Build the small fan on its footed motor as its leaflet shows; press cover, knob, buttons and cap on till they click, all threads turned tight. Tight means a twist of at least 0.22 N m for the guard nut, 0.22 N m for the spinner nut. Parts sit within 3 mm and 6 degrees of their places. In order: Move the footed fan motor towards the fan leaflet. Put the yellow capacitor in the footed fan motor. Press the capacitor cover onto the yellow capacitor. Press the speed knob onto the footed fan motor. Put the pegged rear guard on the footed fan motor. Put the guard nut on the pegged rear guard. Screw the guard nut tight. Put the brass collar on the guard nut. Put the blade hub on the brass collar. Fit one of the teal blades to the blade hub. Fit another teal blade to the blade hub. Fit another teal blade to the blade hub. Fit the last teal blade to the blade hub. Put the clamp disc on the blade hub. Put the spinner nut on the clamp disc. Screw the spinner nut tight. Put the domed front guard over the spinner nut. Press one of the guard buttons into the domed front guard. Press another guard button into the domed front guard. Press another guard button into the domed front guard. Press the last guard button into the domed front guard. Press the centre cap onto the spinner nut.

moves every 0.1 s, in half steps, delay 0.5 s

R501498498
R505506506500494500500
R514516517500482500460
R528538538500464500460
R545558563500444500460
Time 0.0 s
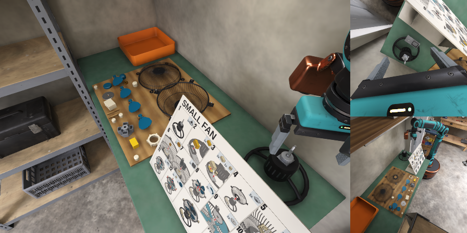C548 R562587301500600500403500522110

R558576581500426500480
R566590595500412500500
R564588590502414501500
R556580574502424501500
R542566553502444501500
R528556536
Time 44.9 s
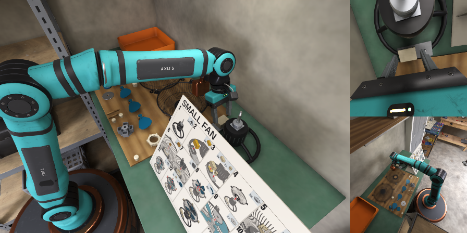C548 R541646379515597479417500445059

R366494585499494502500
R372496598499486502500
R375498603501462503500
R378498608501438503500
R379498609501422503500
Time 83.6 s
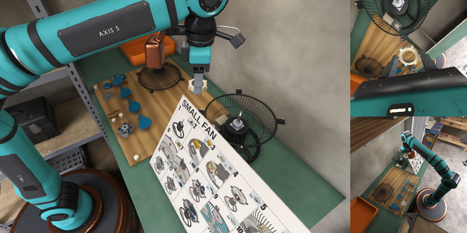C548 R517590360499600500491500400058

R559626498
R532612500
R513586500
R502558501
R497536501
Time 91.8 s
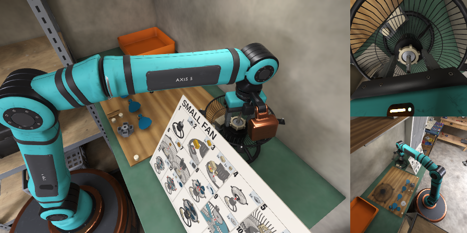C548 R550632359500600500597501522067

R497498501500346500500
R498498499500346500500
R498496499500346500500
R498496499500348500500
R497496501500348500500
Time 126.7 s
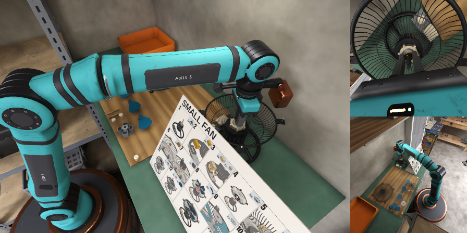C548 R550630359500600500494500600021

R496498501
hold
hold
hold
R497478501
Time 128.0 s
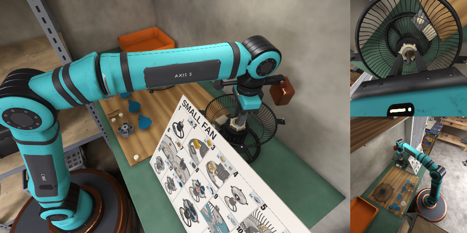C548 R550625359500600500494500600031

R361494588500496500500
R354498590
R353502587500496500500
R347508577
R343518564502496501500
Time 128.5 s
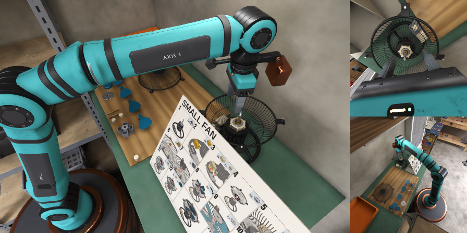C548 R542611365500600500493500600077

R340530541502496501500
R338542520
R342556496499496502500
R345566478
R350572465499496502500
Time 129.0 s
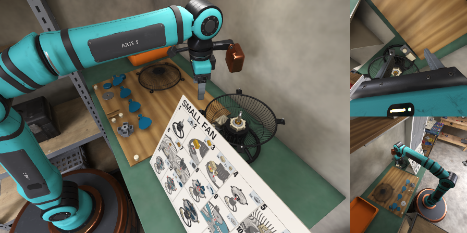C548 R514611382501600499491501600078

R351574459502496501500
R353574455
R355576456502496501500
R365578457
R379578464
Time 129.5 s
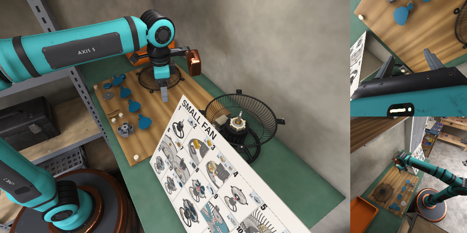C548 R484620386500600499488501599078

R410570472500498500500
R441558481
R470538490
hold
hold
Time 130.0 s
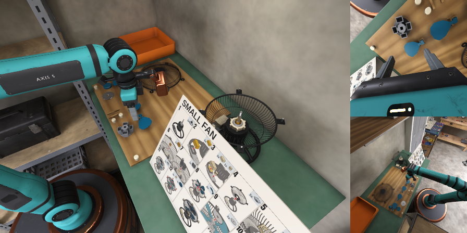C548 R455635378500600500486500599078

hold
hold
hold
hold
R499498497
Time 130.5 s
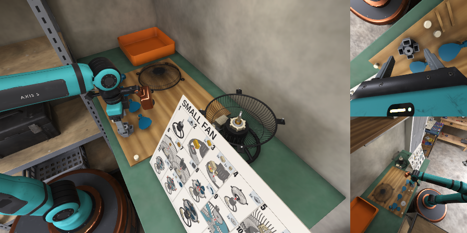C548 R443646375500600500485500599078

R499498496
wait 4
R497512501
R497524501
R497544503
R497552501
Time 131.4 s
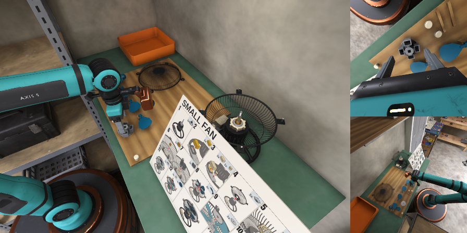C548 R443646374500600500485500599078

R497552501
R498544499
R498528499
hold
hold
hold
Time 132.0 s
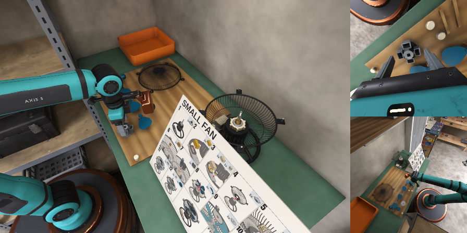C548 R443652375500600500485500599078

R498498499500500500460
R498498499500500500460
R498498499500500500460
R500498500500500500490
R501498498500500500490
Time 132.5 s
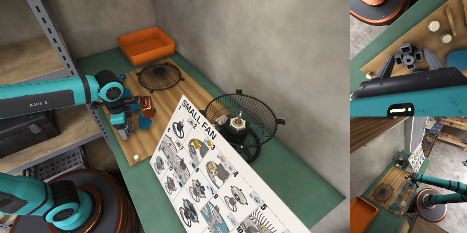C548 R443657375500600500485500599078

R501498498500500500490
hold
R498498499
hold
hold
hold
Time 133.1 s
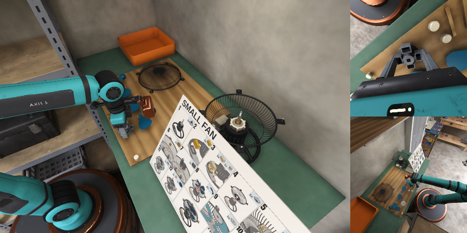C548 R443657375500600500485500599063

hold
R498480499
R504458499
R525430500500496500500
R554410502500492500500
R587398504500488500500
R609394507500486500500
R623394508500484500500
R630396508500482500500
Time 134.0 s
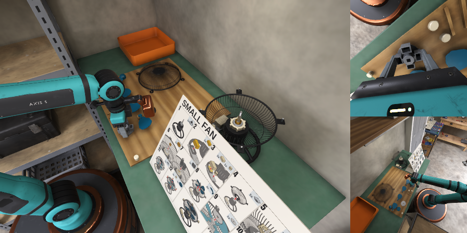C548 R443655375500600500485500599063

R632396506500482500500
R635396505498482499500
R637400504499482497500
R641406499499482497500
R645418492500482500500
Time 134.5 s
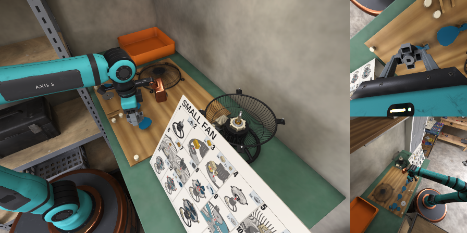C548 R459637376500600500478500598063

R651430481500480500500
R656448470500480500500
R659462460500480500500
R660478452500482500500
R659488448499482497500
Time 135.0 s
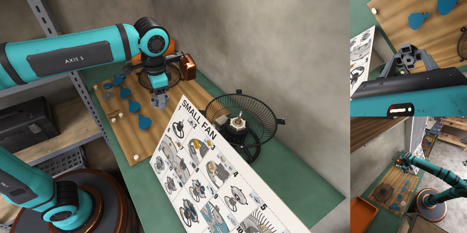C548 R486617377500600500466500594063

R659496443499482497500
R652500443499482497500
R636506449500484500500
R612512458500486500500
R574522471
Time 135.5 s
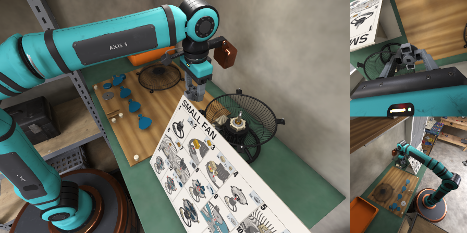C548 R516607371499600500454499589063

R541528484
R516528495
R504524499
R500514500
hold
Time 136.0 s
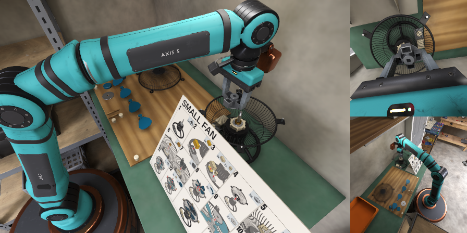C548 R545608361499600500444499583063

hold
hold
hold
hold
R495496503
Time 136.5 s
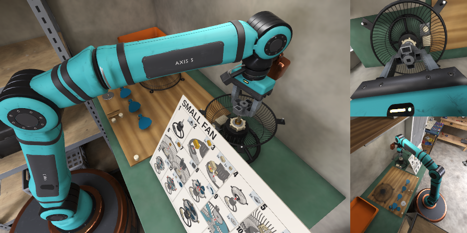C548 R550613359500600500443500582063

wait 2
R495498503
hold
R495502503
R496506501
R496510501
R497512501
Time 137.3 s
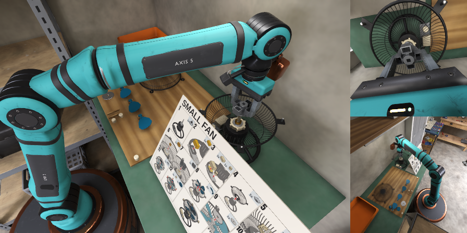C548 R550613359500600500443500582063

R497512501
R497512501
R497514501
R497516503
R497514503
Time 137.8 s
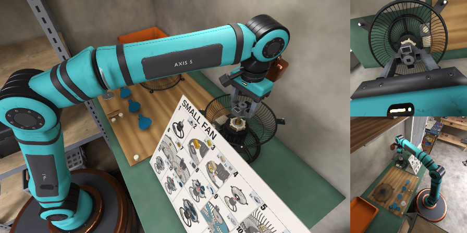C548 R550615359500600500443500582063

R495514503
R495514503
R495514503
R497514503
R497514503
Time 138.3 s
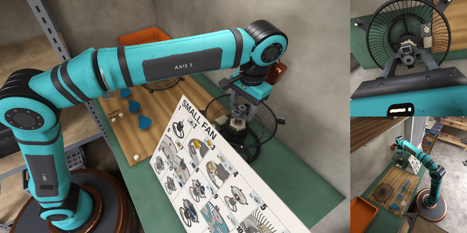C548 R550618359500600500443500582063

R497516503500500500500
R497518503
R495514503
R495512503
R495514503
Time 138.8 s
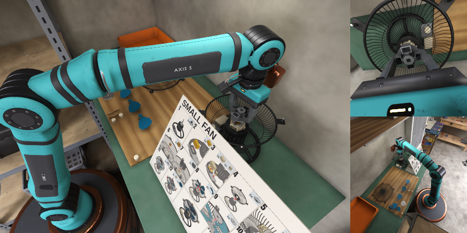C548 R550620359500600500443500582063

R497514503
R497514503
R497510503
R497506503
R495502503
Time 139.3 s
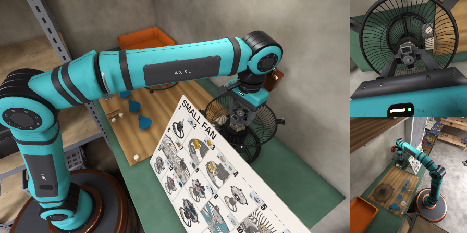C548 R550624359500600500443501582063

hold
hold
hold
R497496501500500500500
hold
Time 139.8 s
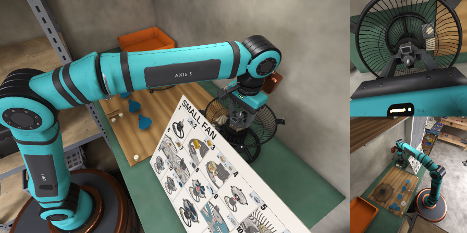C548 R550626359500600500443500582063

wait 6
R497498501500500500510
hold
hold
hold
hold
hold
R496480501
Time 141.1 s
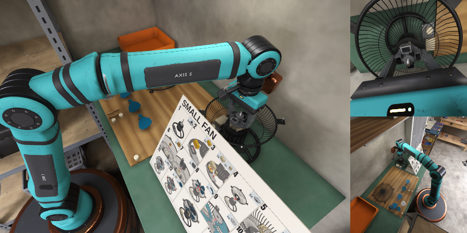C548 R550627359500600500443500582073

R495460503
R494430505
R489412507500502500460
R472416516500512500460
R449434530502524501463
R417460549502540501500
R391478566502554501500
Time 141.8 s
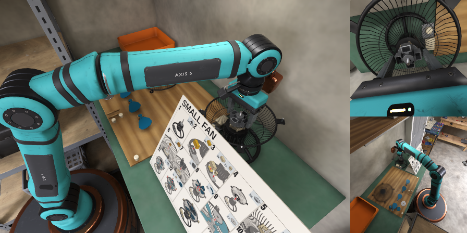C548 R550625359500600500443500582073

R371490576502564501500
R361496582501568503500
R355502580501572503500
R354510575501572503500
R350520568502574501500
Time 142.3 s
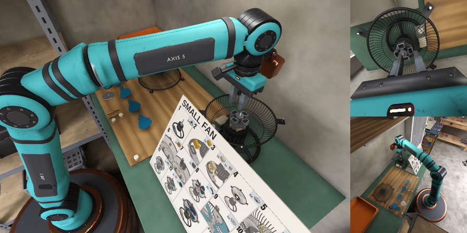C548 R544611363500600500451500587028

R349532559501574503500
R349544546501574503500
R350554536501574503500
R351564526501572503500
R351568520501572503500
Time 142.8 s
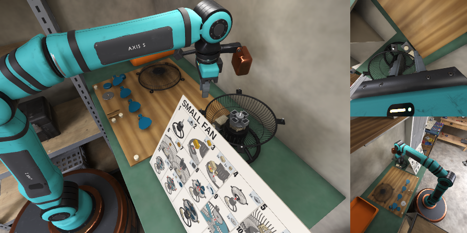C548 R518611378499600501495499600028

R354574517501572503500
R357574515501572504500
R368576513501568504500
R383576511501562504500
R414568506501542503500
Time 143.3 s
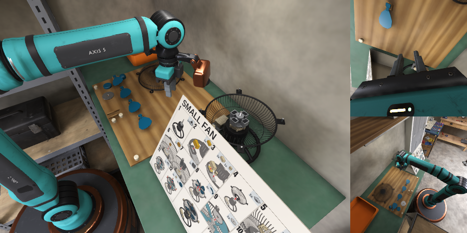C548 R490620388499600502543499590028

R444556503
R472536502
R487518500500502500500
hold
hold
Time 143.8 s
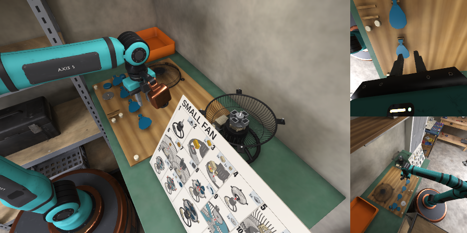C548 R463635391498600503580500560028

hold
hold
hold
R501498498
R501500496
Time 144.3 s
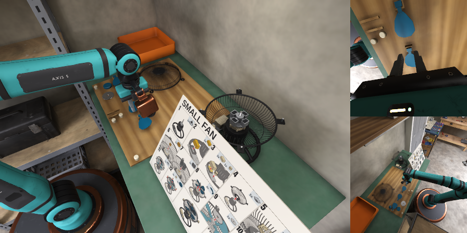C548 R456643392498600503586500552028

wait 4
R500510500
R500522500
R500540500
R501550498
R501550498
R499544497
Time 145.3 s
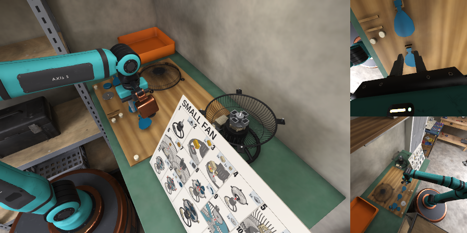C548 R456643391498600503586500552028

R498528499
hold
hold
hold
R498498499500500500472
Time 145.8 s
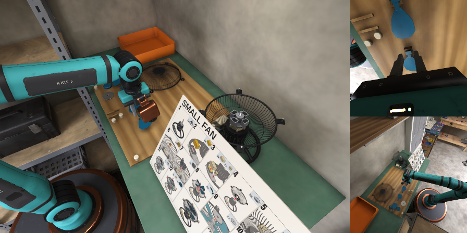C548 R457650391498600503585500552028

hold
hold
hold
hold
hold
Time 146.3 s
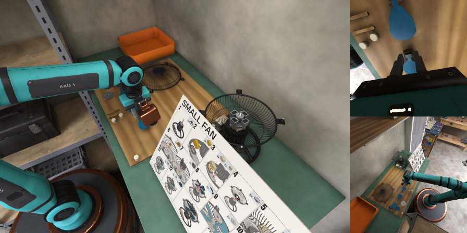C548 R456654392498600503586500552028

R499478497
R501454498
R501416498
R505384497
R517358493
R527342488
R536336484500498500500
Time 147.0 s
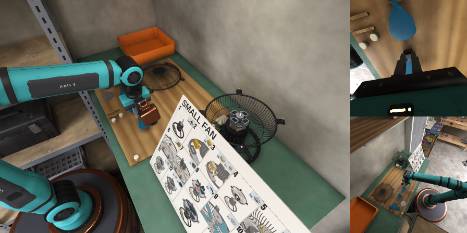C548 R456654392498600503585500552015

R541334482
R547334479498498499500
R553338477498498499500
R572350471
R591366464498498499500
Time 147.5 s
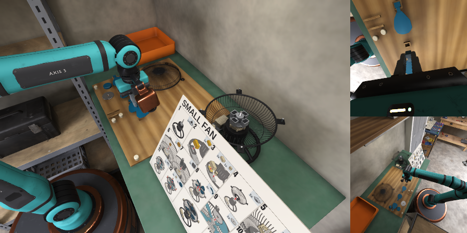C548 R459632391499600503585500552015

R615394455498498499500
R635422446
R649454440498498499500
R659478437498498499500
R661492436
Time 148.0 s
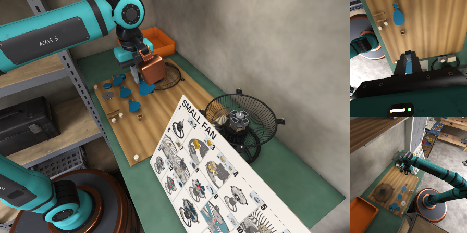C548 R468601387499600503585499553015

R663498436498498499500
R664502434
R661506436497498497500
R659520435497498497500
R654534438
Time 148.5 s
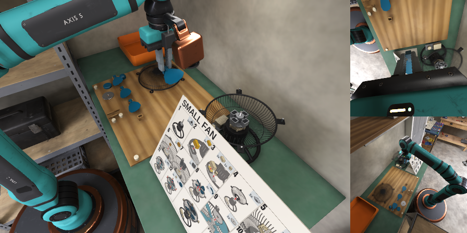C548 R493586377499600502584500554015

R644562443499498497500
R630588449498498499500
R608610459
R584616468499498497500
R555606478499498497500
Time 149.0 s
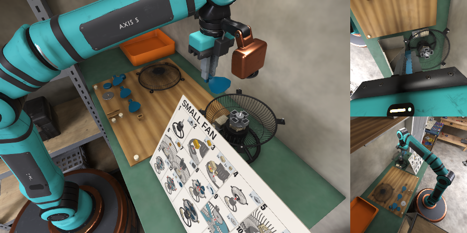C548 R525586365499600501583500555015

R530586486
R512558495
R503538499
hold
R497508501
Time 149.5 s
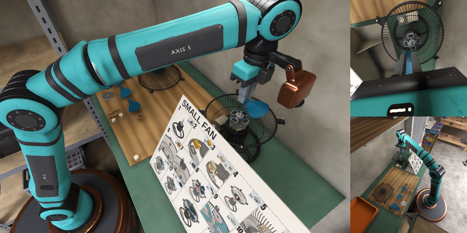C548 R550603355499600500582501557015

hold
hold
hold
hold
hold
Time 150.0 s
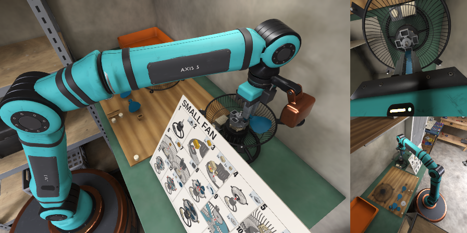C548 R554615353500600500582500557015

R496496501
R495496503
hold
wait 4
R497498501
R497500501
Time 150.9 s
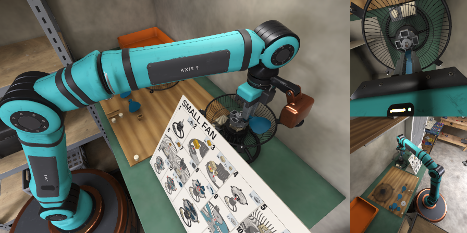C548 R554616354500600500582500557015

R497506501
R497510501
R497512501
R497512501
R497512501
R497512501
R498512499
R498512499
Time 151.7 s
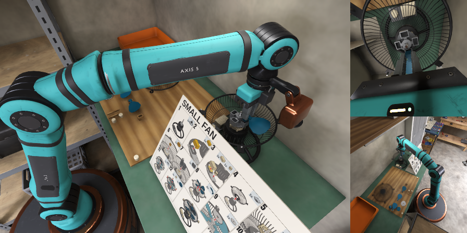C548 R554617354500600500582500557015

R496514499
R496512501
hold
R497500501
hold
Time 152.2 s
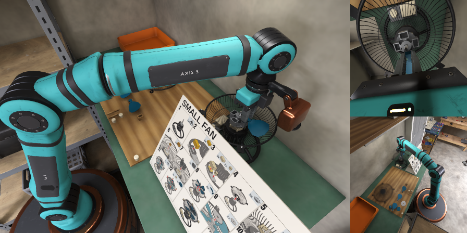C548 R554620354500600500582500557015

hold
R497498501500500500510
hold
hold
hold
